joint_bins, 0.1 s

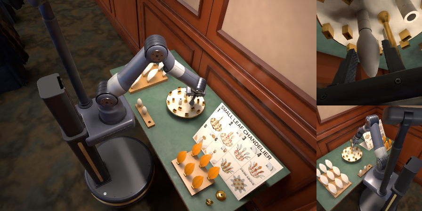R joints 23 49 82 38 50 76, 569 -99 126, 26 40 -88, -83 55 0, 42. Torso joints 559. Base. Camera -55 -752 1096, 31 55 -78, 88 -48 1

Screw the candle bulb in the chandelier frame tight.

128 128 128 128 129 128 104 128 128 128 128
